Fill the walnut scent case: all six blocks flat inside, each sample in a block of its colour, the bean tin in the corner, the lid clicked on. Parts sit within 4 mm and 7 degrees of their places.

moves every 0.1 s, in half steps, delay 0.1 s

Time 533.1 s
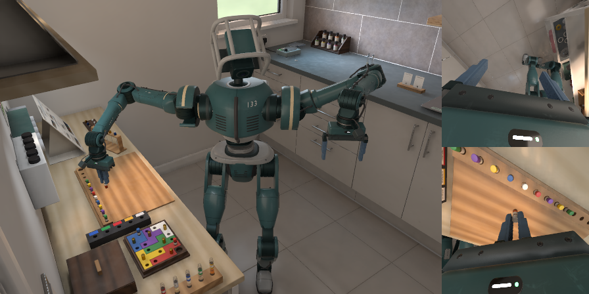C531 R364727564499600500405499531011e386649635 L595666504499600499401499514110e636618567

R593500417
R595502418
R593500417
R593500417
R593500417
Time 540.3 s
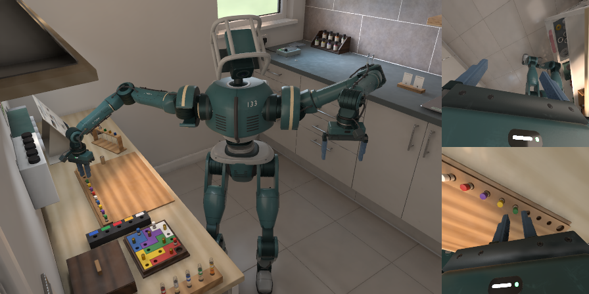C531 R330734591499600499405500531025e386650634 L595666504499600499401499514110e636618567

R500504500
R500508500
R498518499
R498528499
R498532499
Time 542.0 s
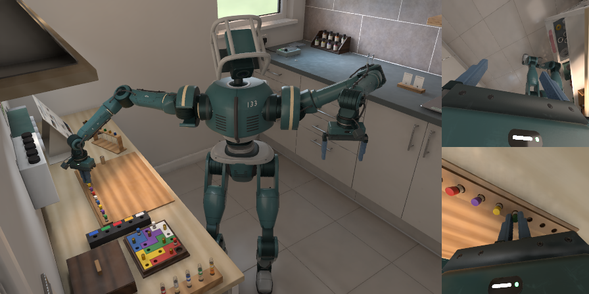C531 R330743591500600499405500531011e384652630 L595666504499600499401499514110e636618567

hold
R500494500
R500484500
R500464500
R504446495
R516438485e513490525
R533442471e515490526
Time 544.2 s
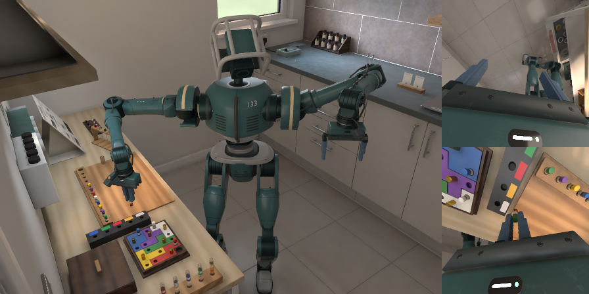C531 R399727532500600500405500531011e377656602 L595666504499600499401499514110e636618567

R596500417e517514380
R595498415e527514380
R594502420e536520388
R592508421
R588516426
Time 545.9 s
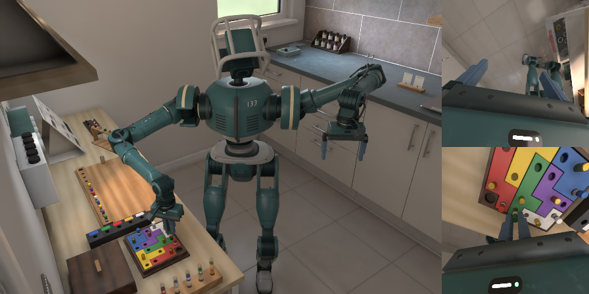C531 R442736496500600499405500532011e394668553 L595666504499600499401499514110e636618567

R500508500
R500508500
R500510500
R500510500
R500512500
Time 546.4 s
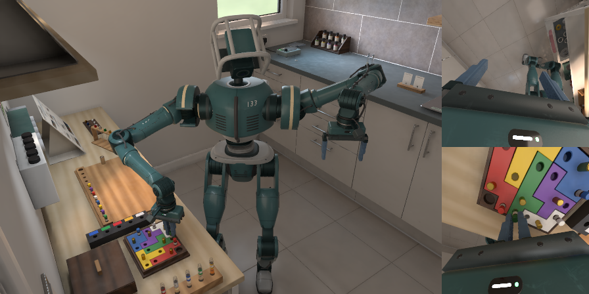C531 R442739496500600499405500532011e394669553 L595666504499600499401499514110e636618567

R500510500
R500510500
R500508500
hold
hold
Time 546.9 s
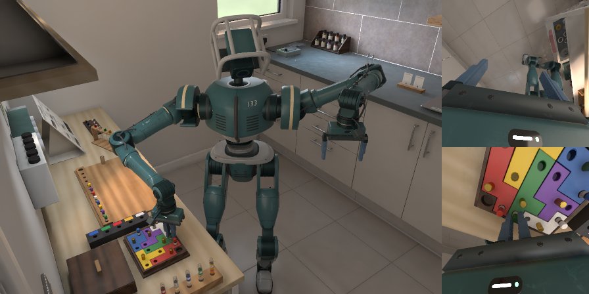C531 R442741496500600499405500532011e395670553 L595666504499600499401499514110e636618567

R500502500502500501510
R500502500502500501509
R500500500500500500500
hold
R500500500
hold
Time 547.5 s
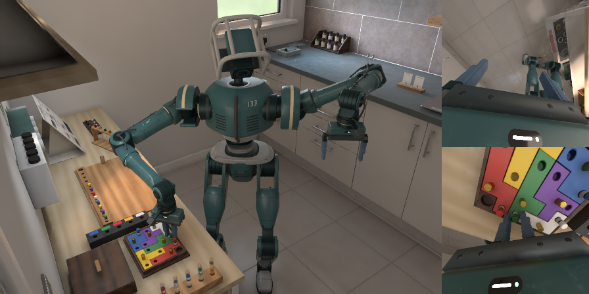C531 R442741496500600500405500532020e395670553 L595666504499600499401499514110e636618567

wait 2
R500492500
R500484500
R499470502
R493462505
R476470519
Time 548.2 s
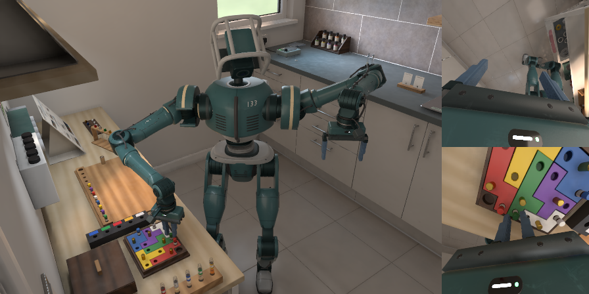C531 R442739496500600500405500532020e394669553 L595666504499600499401499514110e636618567

R457486534
R434494554
R417498568500500500505
R407500576
R405500579
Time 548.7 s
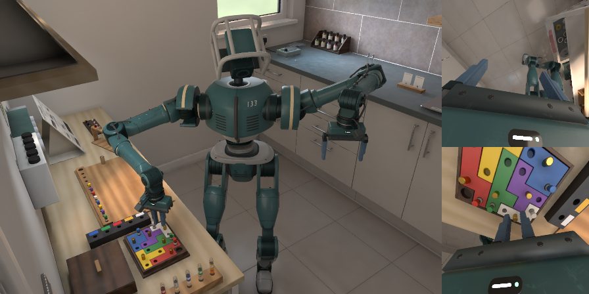C531 R428734507500600499405500532020e385665567 L595666504499600499401499514110e636618567

R405500579
R406500577
R405500579
R405500579
R403500578
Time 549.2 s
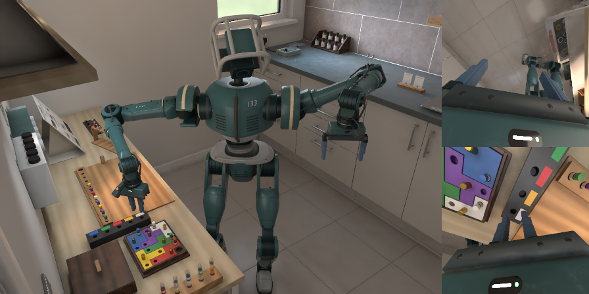C531 R403734528500600499405500531025e378658597 L595666504499600499401499514110e636618567

R405500576
R405500576e513476580
R405500579e517480575
R403500578e517486563
R403500578
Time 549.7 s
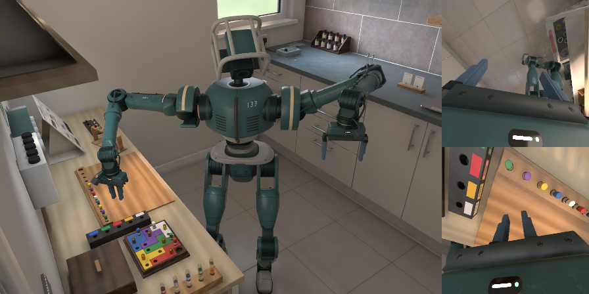C531 R377734549500600499405500531025e380651619 L595666504499600500401499514110e636619567

R405500576
R405500579
R405500579
R406500577e508498518
R417498565e507506514
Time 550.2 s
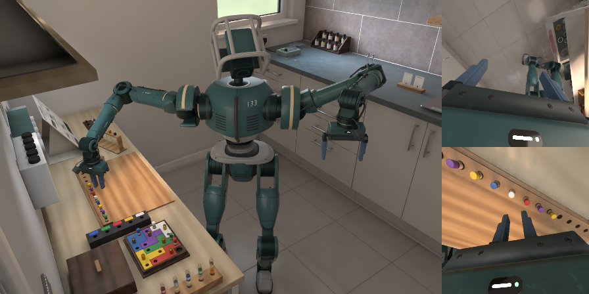C531 R351734570500600499405500532025e384647630 L595666504499600499401499514110e636618567

R431498554
R454500537
R477502517
R492502506
hold
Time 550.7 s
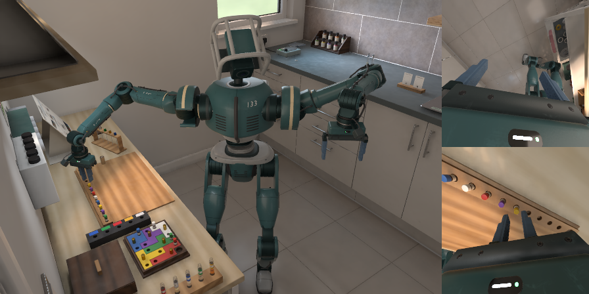C531 R335734583500600499405500531025e385648631 L595666504499600499401499514110e636618567

R500500500
hold
hold
R500504500
R500508500
R500518500
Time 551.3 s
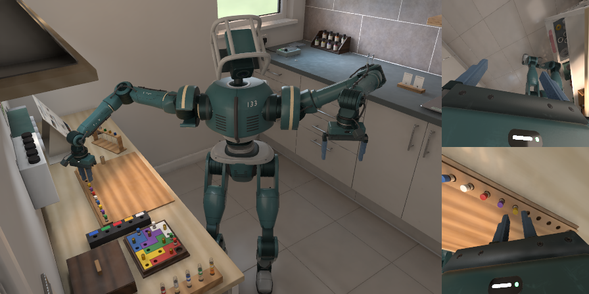C531 R335734583499600500405499531025e385648631 L595666504499600499401499514110e636618567

R498528499
R500534500
R500532500
R499522502
R500512500
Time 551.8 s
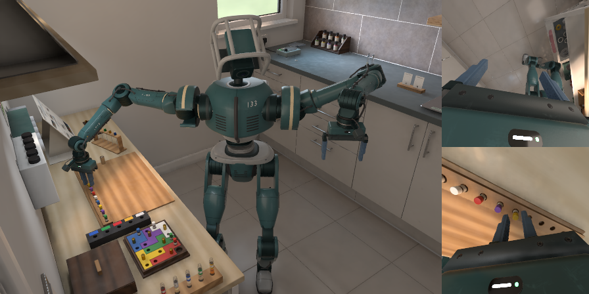C531 R335741583499600500405500531025e383649628 L595666504499600499401499514110e636618567

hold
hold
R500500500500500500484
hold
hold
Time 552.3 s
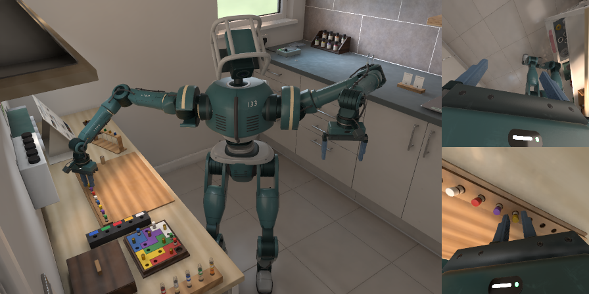C531 R335743583499600500405500531020e383650627 L595666504499600499401499514110e636618567

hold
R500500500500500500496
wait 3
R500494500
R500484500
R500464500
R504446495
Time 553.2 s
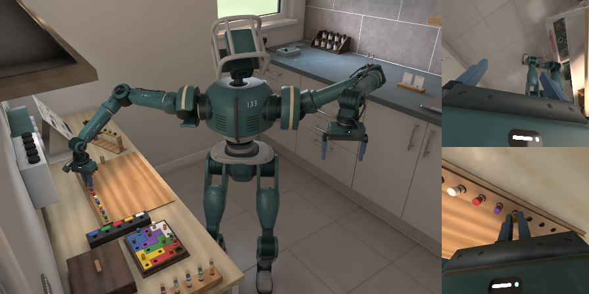C531 R335742583499600500405500531011e383649628 L595666504499600499401499514110e636618567

R514438483e510492522
R530444468e508496518
R553462445
R571480424
R582494412
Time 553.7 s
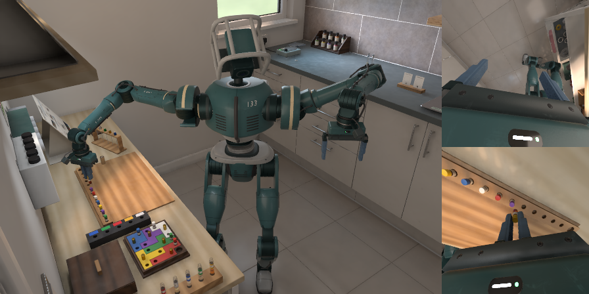C531 R339728578499600499405499532011e385647633 L595666504499600499401499514110e636618567

R587500409
R587500409
R587500409
R587502409
R587502409
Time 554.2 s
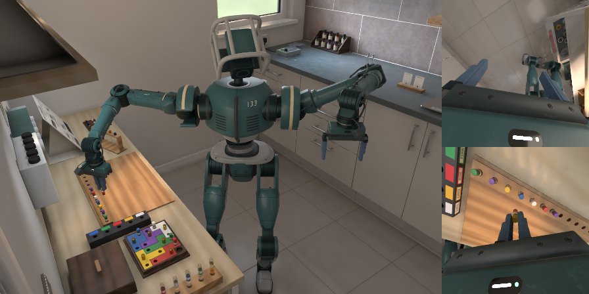C531 R364727552499600500405499531011e381649622 L595666504499600499401499514110e636618567

R587500409
R587500409
R587500409
R587500409
R587500409e507522397
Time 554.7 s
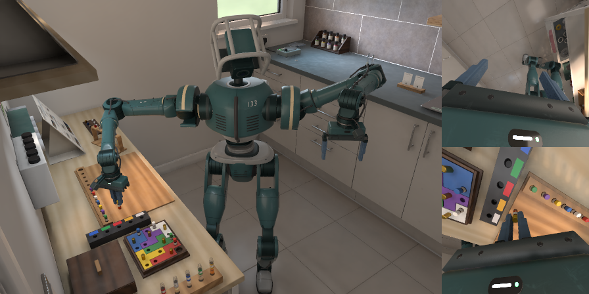C531 R388727527499600500405499532011e377656601 L595666504499600499401499514110e636618567

R586500408
R586500408
R587502409
R589500407
R587500409
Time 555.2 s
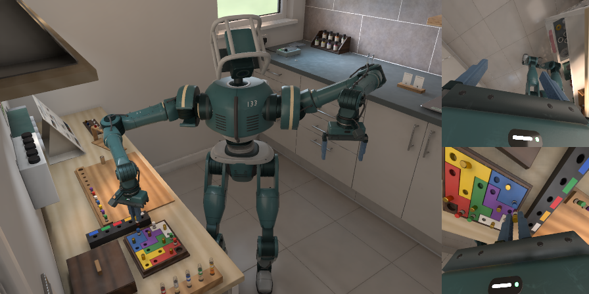C531 R411727503500600500405500532011e383662572 L595666504499600499401499514110e636618567

R579506415
R571514424e557508419
R552530447
R530542468
R510540488
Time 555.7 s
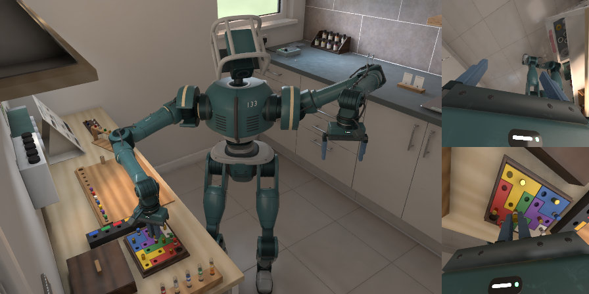C531 R432730482500600500405500532011e397666549 L595666504499600499401499514110e636619567

R503524497
R500510500
hold
hold
hold
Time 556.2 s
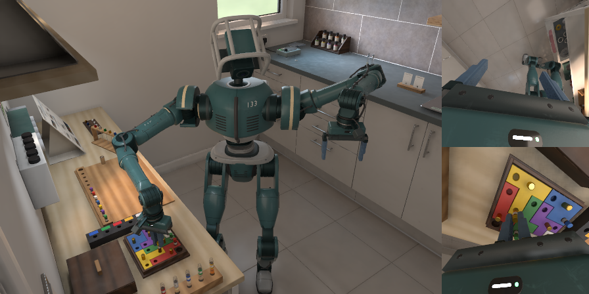C531 R433736480500600500405500532011e399669547 L595666504499600499401499514110e636618567

R499502502
R499504502
R499506502
R500506500
R500508500
R500508500
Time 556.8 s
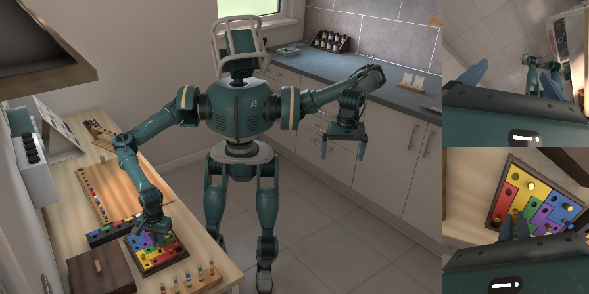C531 R433737480500600500405500532011e399669547 L595666504499600499401499514110e636618567

R500508500
R500510500
R500512500
R500512500
R500510500
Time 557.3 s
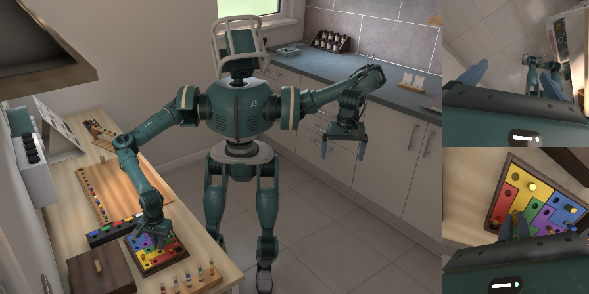C531 R433740480500600500405500532011e400670547 L595666504499600499401499514110e636618567

R500508500
R500506500
hold
hold
R500502500500500500510
